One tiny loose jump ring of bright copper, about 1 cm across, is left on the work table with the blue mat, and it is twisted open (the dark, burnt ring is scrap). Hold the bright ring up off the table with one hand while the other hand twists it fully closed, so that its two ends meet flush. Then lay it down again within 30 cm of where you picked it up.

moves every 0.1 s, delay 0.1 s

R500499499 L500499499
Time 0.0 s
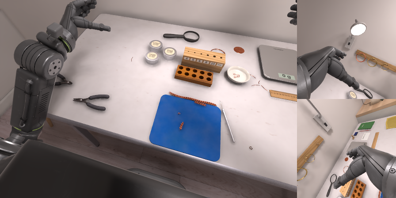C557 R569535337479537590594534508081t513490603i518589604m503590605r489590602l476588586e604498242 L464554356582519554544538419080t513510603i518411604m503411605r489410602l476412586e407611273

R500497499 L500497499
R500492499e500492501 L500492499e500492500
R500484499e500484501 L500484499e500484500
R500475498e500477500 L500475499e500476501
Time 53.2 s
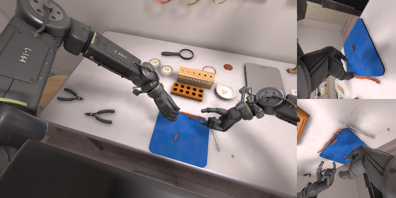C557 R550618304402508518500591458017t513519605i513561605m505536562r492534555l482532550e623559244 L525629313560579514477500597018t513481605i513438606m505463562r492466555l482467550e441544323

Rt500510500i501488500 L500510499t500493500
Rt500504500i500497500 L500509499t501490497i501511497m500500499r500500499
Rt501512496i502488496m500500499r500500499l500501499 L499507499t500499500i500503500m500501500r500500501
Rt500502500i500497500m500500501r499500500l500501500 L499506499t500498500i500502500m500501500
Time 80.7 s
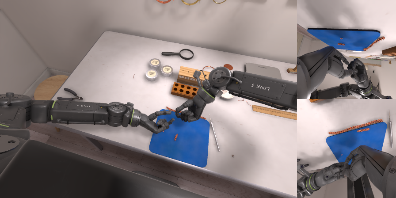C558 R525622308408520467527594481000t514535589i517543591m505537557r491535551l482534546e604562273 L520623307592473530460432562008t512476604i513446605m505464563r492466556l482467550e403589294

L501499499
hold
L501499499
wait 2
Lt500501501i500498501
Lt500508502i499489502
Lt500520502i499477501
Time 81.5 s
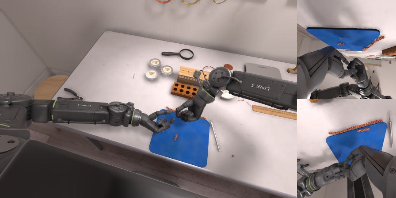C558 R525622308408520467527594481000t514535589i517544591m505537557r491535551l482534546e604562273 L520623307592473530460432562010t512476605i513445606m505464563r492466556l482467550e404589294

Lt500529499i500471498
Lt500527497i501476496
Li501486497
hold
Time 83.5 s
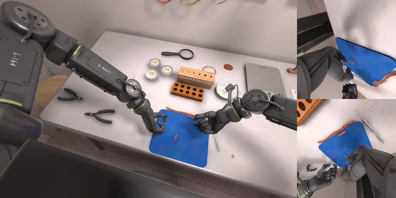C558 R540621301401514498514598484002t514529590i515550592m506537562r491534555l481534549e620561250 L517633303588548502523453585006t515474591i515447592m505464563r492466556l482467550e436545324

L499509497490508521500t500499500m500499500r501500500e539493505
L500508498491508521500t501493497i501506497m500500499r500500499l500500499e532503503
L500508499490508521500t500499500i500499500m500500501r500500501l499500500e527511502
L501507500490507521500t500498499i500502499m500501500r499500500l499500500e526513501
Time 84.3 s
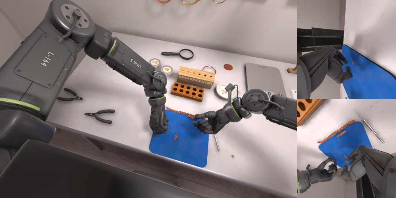C558 R540621301401514498514598484002t514529590i515550592m506537562r491534555l481534549e620561250 L516639301553580473552493585003t515472590i515449591m505464562r492466556l482467550e455550325

L500505499e499512500
L499504499e497512500
Le497508500
hold
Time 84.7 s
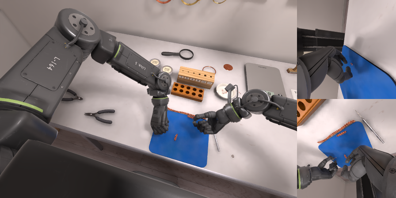C558 R540621301401514498514598484002t514529590i515550592m506537562r491534555l481534549e620561250 L516641301550582472554496584004t515473591i515449592m505463563r492466556l482467550e455553325

hold
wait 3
L499500500
L498500500
hold
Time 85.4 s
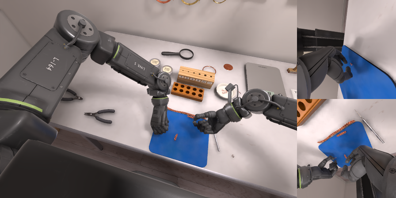C558 R540621301401514498514598484002t514529590i515550592m506537562r491534555l481534549e620560250 L516640302550582472554496584004t515473591i515449592m505463563r492466556l482467550e454553325

hold
hold
L498501499
L497503500e498508500
L497505500e494510499
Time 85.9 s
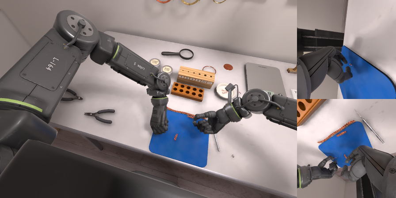C558 R540621301401514498514598484002t514529590i515550592m506537562r491534555l481534549e620560250 L515641302550582472554496584004t515473591i515449592m505463563r492466556l482467550e454554325

L498505500e495512499
L499504499
L499504499
hold
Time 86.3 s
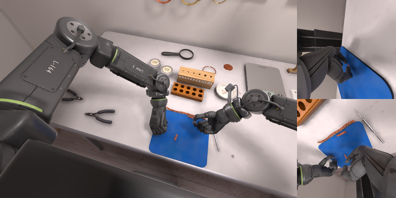C557 R540619300401514497514598484002t514529590i515550592m506537562r491534555l481534549e621559248 L516641300550582472553496584004t515473591i515449592m505463563r492466556l482467550e453555323

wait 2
L499500499
L500501499t500497500i500503500
Lt500495500i501505500
Lt500495500
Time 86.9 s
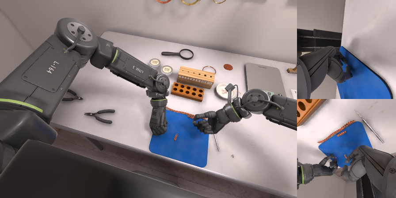C558 R540621301401514498514598484002t514529590i515550592m506537562r491534555l481534549e620560250 L515644302550582472554496584001t515470591i515451592m505464563r492466556l482467550e453558325

Lt500496500i501505500
Lt500497500i500505500
Lt500497500i500504500
Lt500496500
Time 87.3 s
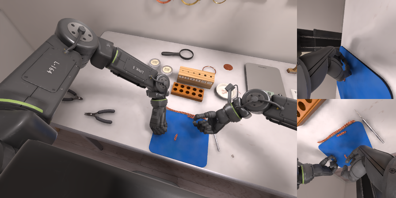C558 R540621301401514498514598484002t514529590i515550592m506537562r491534555l481534549e620560250 L515644302550582472554496584000t515466591i516456592m505464563r492466556l482467550e453558325

Lt500499499i500501499
Lt501498498i501503498m500500498r500500498l500500498
Lm500500497l501500498
Lt500498499r500500497
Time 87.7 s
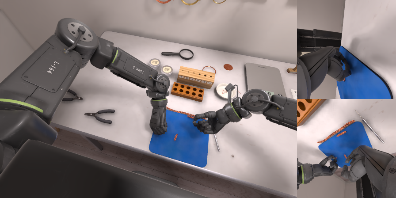C558 R540621301401514498514598484002t514529590i515550592m506537562r491534555l481534549e620560250 L515644302550582472554496584000t515466590i516456591m505463561r492466554l482467549e453558325

Lm500500497l501500498
Li500503499r500500498
L499498499m500500498
L499496499
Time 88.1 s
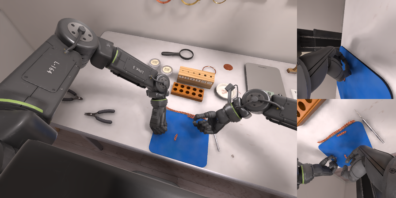C558 R540621301401514498514598484002t514529590i515550592m506537562r491534555l481534549e620560250 L515643302550582472554496584000t515466591i516457592m506463558r492466552l483467547e453557325

L499492499
L500490499r500499499l500499499
L500487499
L499487499
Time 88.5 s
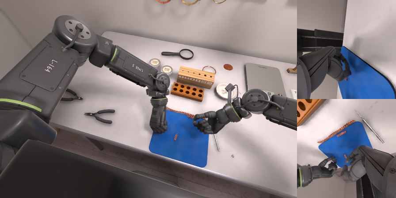C558 R540621301401514498514598484002t514529590i515550592m506537562r491534555l481534549e620560250 L515641301550582472554496584000t515466591i516457592m506463558r492466551l482466546e452555325

L499490500
hold
hold
hold
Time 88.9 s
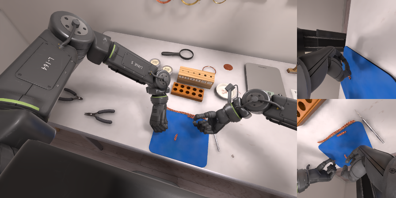C558 R540621301401514498514598484002t514529590i515550592m506537562r491534555l481534549e620560250 L515638302550582472554496584000t515466591i516457592m506463558r492465551l482466546e451554325

R500499501500498499500 L501495501502501493500
R501498502499496499500 L503491503505503485500
R500498504499495498500 L504488505507503479500
R498499504499495498500 L504488506507504478500
R496499505500495498500 L504489506507503478500
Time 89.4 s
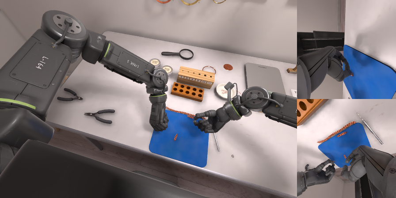C558 R540621302401515493516597483002t514529590i515550592m506537562r491534555l481534549e619560252 L517635303563574474554482582000t515466591i516457592m506463558r492465551l482466546e444553325

R494500506500495499500 L504489506507503477500
R493500506500495499500 L504490506507503477500
R491500507499494498500 L504490505507504477500
R490500506499494498500 L504491505507504478500
